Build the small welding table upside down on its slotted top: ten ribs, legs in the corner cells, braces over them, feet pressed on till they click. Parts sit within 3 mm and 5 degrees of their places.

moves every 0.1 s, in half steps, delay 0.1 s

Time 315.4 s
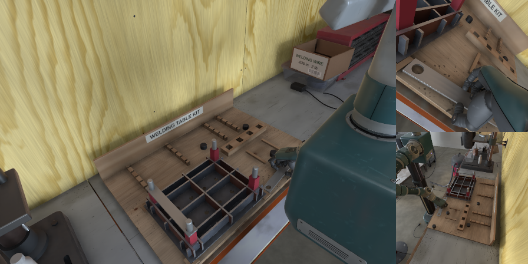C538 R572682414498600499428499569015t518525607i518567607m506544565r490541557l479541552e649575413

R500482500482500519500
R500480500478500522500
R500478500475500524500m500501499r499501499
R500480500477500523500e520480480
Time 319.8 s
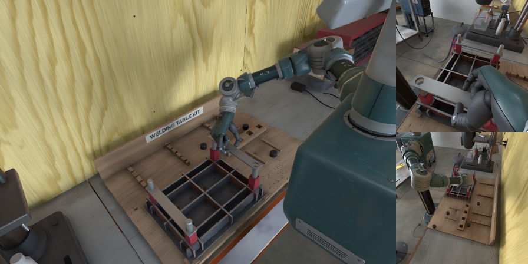C538 R523645408534587464425501434016t518525607i517567608m506545562r490543556l478542551e598575437

R499514498
R501522497
R501528497
R501532497
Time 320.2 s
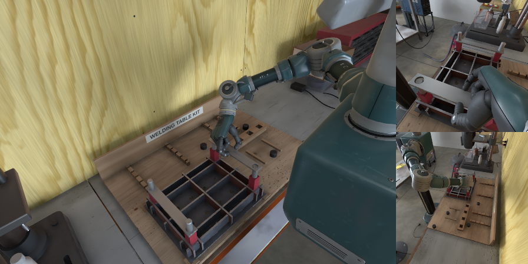C538 R523649408534587464425501433016t518525607i517567608m506545562r490543556l478542551e597578437

R499530498503500501500
R499524496505500504500
R499518496510500508500
R501512497512500511500
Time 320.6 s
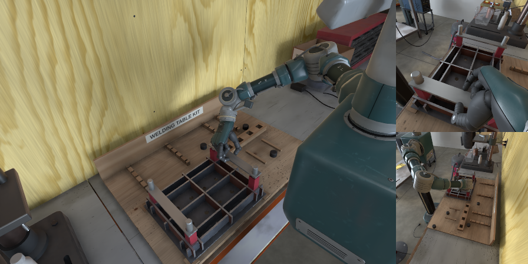C538 R523655408533588465425501433016t518526607i517567608m506545562r490543556l478542551e596580437

R501506497512500511500
R501502497509500506500
R501500497504500502500
hold
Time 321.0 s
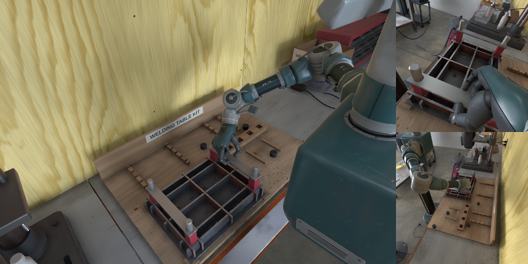C538 R523657409527592472425502433016t518526607i517567608m506545562r490543556l478542551e599579437

hold
Rt500505498i501494498
Rt499500500i500499500
Rt500499500i500501500
Rt500498500i500502500
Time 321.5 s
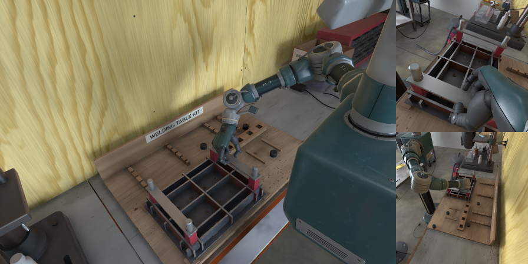C538 R523657409527592472425502433016t518525607i517567608m506545562r490543556l478542551e599579437

Rt500497500i500503500
Rt499496500i499505500m500499502r500499501l500499501
Rt499494500i499507500m500499505r500500503l500498504
Rm500500506r500498506l500499503
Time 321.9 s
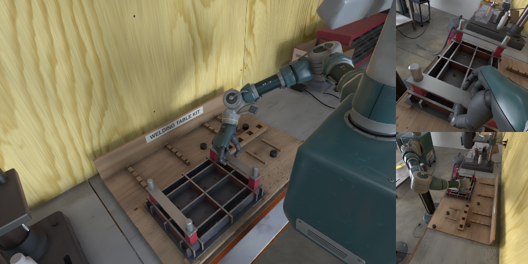C538 R523657409527592472425502434022t517521607i517572608m506545564r490542557l478541552e599579437

Rm500500506r500499503l501498503
Rm500500506r500497504l501499504
Ri500500499m500499505r500498503
Rr500499503l500501503
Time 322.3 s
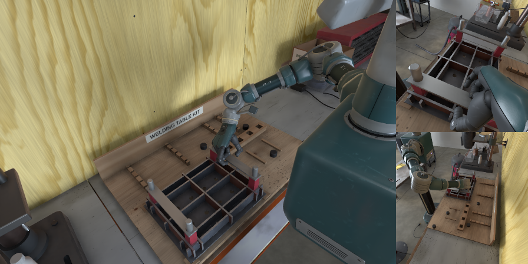C538 R523657409527592472425502433028t517517607i516576608m506544571r490540562l478539556e599579437

Rl500500502
Rr500501501
Rr500501501
hold
Rr500500501
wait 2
R499478496
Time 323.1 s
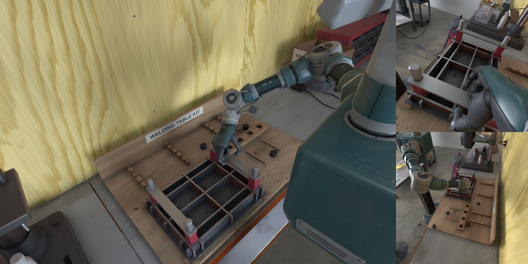C538 R523657409527592472425502433027t517517607i516576607m506544574r490540566l478539560e599579437

R499458496
R501452497
R502458496
R501474497
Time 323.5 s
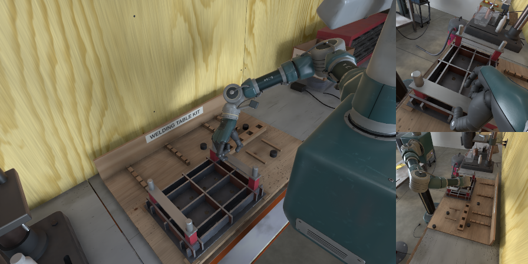C538 R523651408527592472425502433027t517517607i516576607m506544574r490540566l478539560e601576436

hold
hold
hold
Ri500500501
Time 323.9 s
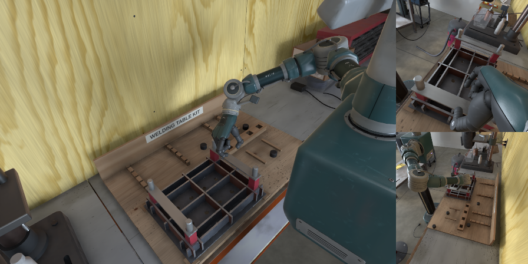C538 R523648409527592472425502434027t517517607i516576607m506544574r490540566l478539560e602575436

Rt500499504i500503506m500500505
Rt501491512i501512514m499502521
Rt500481516i503522516m498523542
Rt497475511i505523509m500555543
Rt499481504i506511503m501552526
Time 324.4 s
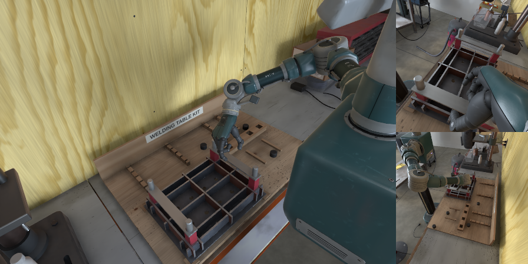C538 R523648409527592472425502434047t517507620i517591623m505548600r490540566l478539560e602575436

Rt499491499i505505499m502536506
Rt500497499m501516499
hold
Rm500503500
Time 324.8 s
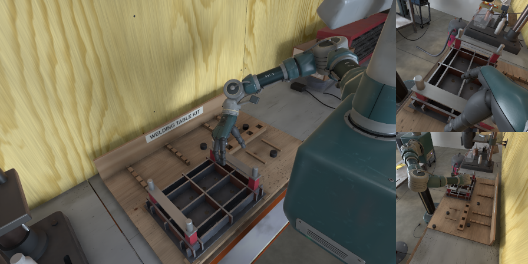C538 R523648408527592472425502433096t515489623i524605624m506603625r490540566l478539560e602575436

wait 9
R499496498t500502501i500499501m500499500
R491484516504506502500t500511501i500490501m500494500
R479470538507512507500t500516501i500485501m500488500
R468460560511518509500t500513500m500488500
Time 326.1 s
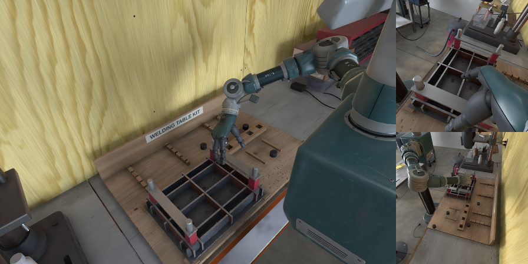C538 R522646410526593473424502435096t515492624i524602625m506604625r490540566l478539560e602575436

R457458576513522508500t500511500i500491500m500488500
R451472585514524510500i500495500m500488500e482486502
R449492589515524512500t500505500i500495500m500495500e476494504
R450518588516524509500i500496500m500495500
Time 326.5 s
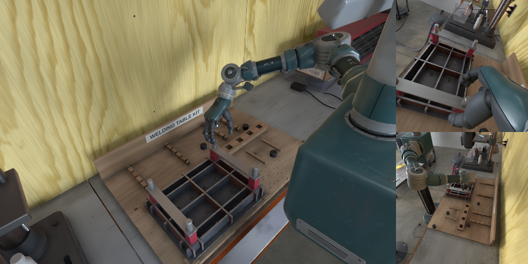C538 R513639426515596477415501447064t515508624i524587626m506588625r490540566l478539560e601571437

R454538583517524508500t500503500i500499500m500499500
R458560574517524508500t500509500i500497500m500496500r500501498l501501498
R463574563517524508500t500502500i500499500m500499500r500501500l501500500
R469586554519522507500t500498500i500499500m500499500r500500501
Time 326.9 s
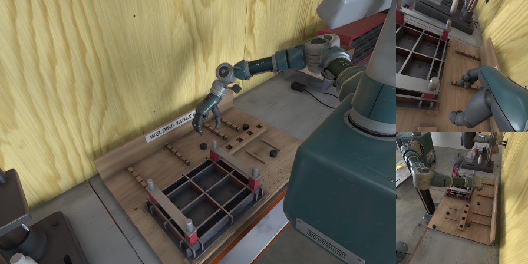C538 R502646445506599486407500463055t515513624i524584626m506584625r490540566l479539559e594574437

R476588543519522507500
R485578524515518504500
R494558509511514502500
R497532499t500499500
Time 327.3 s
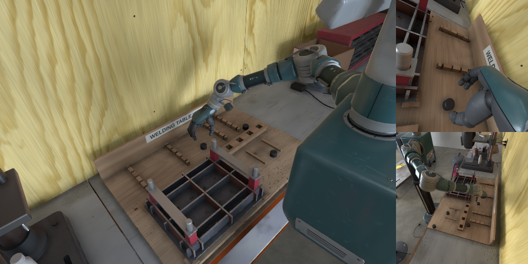C538 R496664455501600497402500478056t515512624i524583626m506583625r490540566l479539560e588582437

R499510496504502502500
hold
hold
R503512498t500503500i500497500m500497500
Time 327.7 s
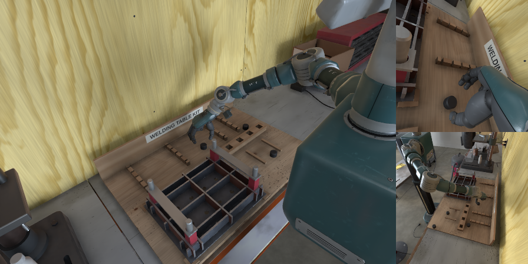C538 R496668456499600500402499481056t515511624i524583626m506583625r490540566l479539560e588583437

R503526498t500505500i500495500m500495500
R502530496i500495500m500495500
R499526496t500504500i500495500m500495500
R499524496t500504500i500495500m500495500
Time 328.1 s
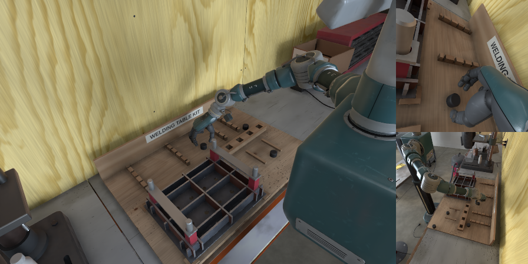C538 R497673456499600500402500481048t515515624i524578626m506578625r490540566l479539560e587586436

R499520496t500504500i500495500m500495500
R501512497t500504500i500495500m500495500
Rt500504500i500494500m500495500
Rt500504500i500494500m500495500
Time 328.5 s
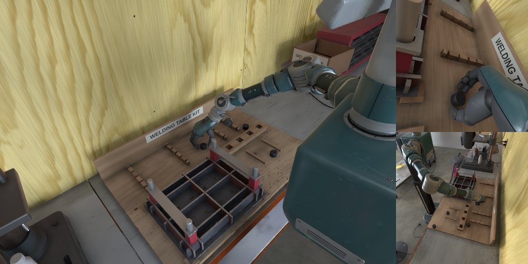C538 R496677456499600500402499481036t515520624i524571626m506571625r490540566l479539560e586589436

Rt500504500i500494500m500495500
Rt500504500i500494500m500495500
Rt500505500i500494500m500495500
Rt499500500i500499500m500495500
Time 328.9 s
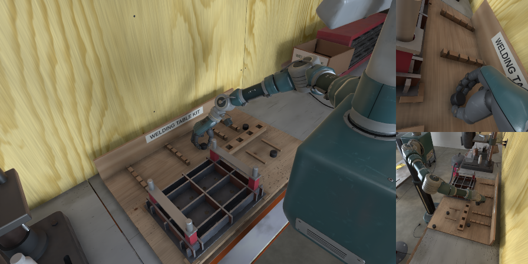C538 R496677456499600500402499481026t515524625i524565626m506565625r490540566l479539560e586589436

Rt500503499i500497499m500499499
Rt501510498i499495498m500497498r500500499l500500499
R499500496t501517496i499492498m500495498r500500497l500500497e485484503
Rt502520495i498491497m500493497l501500497e481470503
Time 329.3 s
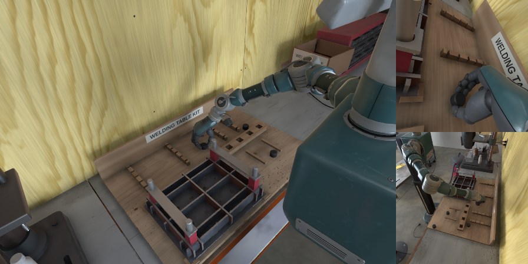C538 R496677456499600500402499481024t515524625i524563626m506563625r490540566l479539560e586589436

Rt502518495i498490497r500500497e476474504
Rm500492497r500500497l501501497e479478502
Rt502518495r500500497e477476501
Rr500500497l500500498e478478500
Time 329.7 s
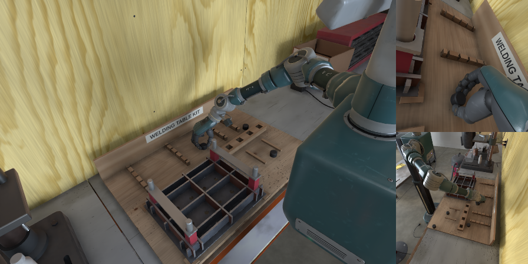C538 R496677456499600500402499481022t515526624i524563626m506563625r490540562l479539556e582583436

R501498497r500500497l500500498e476478499
hold
hold
R502498496499502498500r500501498l500501498
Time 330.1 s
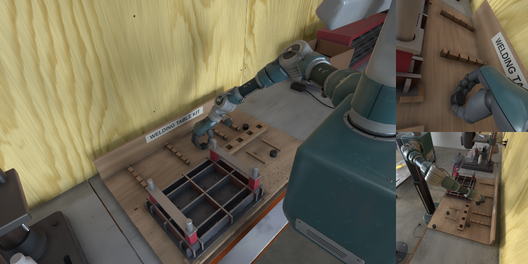C538 R496677456499600500402499481022t515526624i524563626m507563625r490540559l479540553e577578436

hold
hold
Rr499501499l500501499
Re504510499
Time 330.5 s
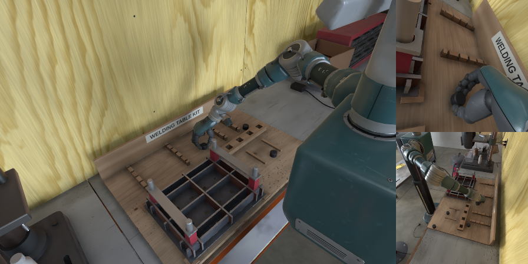C538 R497677456500600500402500482022t515526624i524563626m507563625r490541557l479541551e577577436

Re513526501
R501500497r500502499e523532499
Re521534498
Re518532498
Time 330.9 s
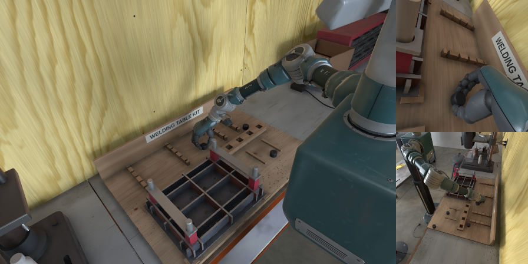C538 R497677456500600500402500482022t515526624i524563626m507563625r490543556l478542551e581582436

Re519536497
R499498496e523538494
Re520540494
Re514540493
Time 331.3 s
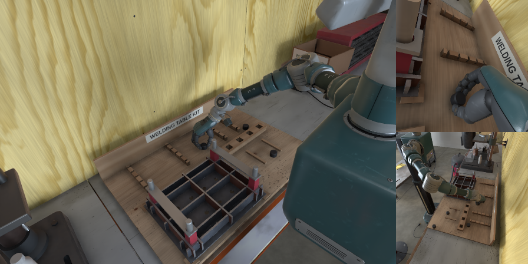C538 R497677456500600500402500482022t515526624i524563626m507563625r490543555l478542550e585587436

Re513542491
R499498498501500502500e512544489
Re509544489
Re508544487
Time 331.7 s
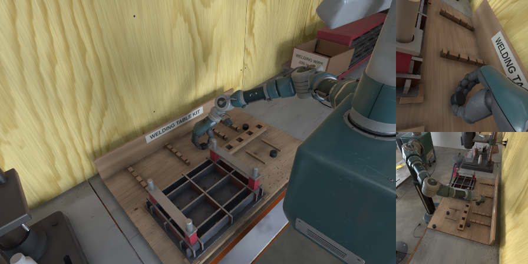C538 R496677456500600500402500482022t515526624i524563626m507563625r490543555l478542550e589597433

Re509544484
Re506544484
Re501546483
Re501546480
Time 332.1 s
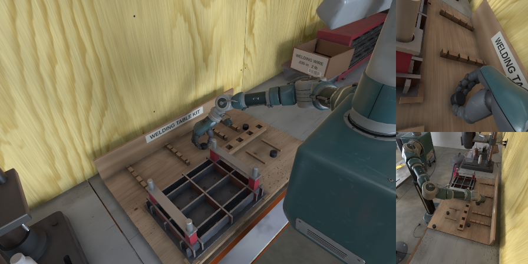C538 R497678456500600500402500482022t515526624i524563626m507563625r490543555l478542550e591604431

Re498544479
Re494544477
Re492546474
Re488546472
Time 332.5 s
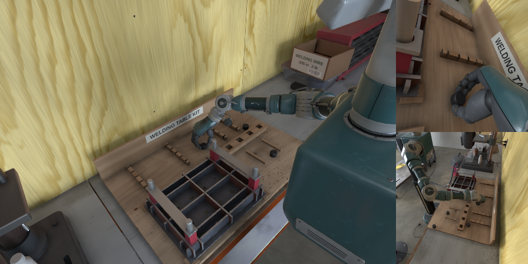C538 R497678456500600500402500482022t515526624i524563626m507563625r490543555l478542550e591616425

Re486546471
Re483544471
R499496498e479542468
Re473540467
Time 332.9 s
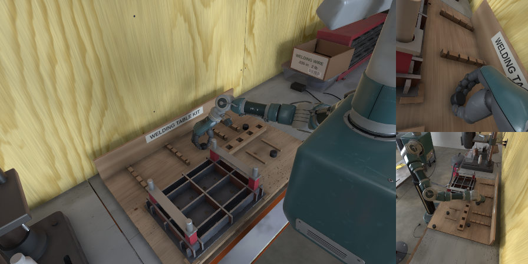C538 R497678456500600500402500482022t515526624i524563626m507563625r490543555l478542550e589623420

Re470538465
Re467536464
R498482494502498499500e476522478
R498458489e491502497
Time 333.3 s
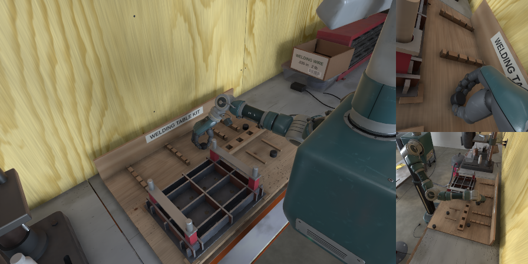C538 R496676455500600500402500481022t515526624i524563626m507563625r490543555l478542550e583633412

R486446468502498499500
R470446436500496500500
R460452411500492500500
R459456402500492500500
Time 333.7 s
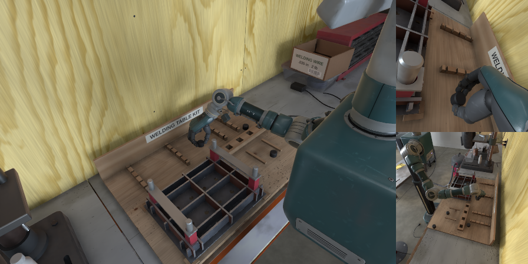C538 R492666447500600500402500479022t515526624i524563626m507563625r490543555l478542550e583633411

R465460401500494500500
R470462400500494500500
R476464398500492500500
R479464396498492501500
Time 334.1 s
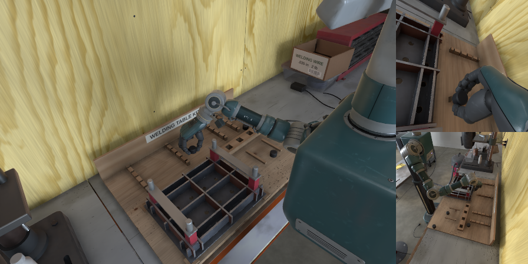C538 R485658426500600501403500474021t515526624i524563626m507563625r490543555l478542550e581636408

R484466393497494499500e473524467
R487466393499494498500e471524464
R490468394500494500500
R494468393500492500500
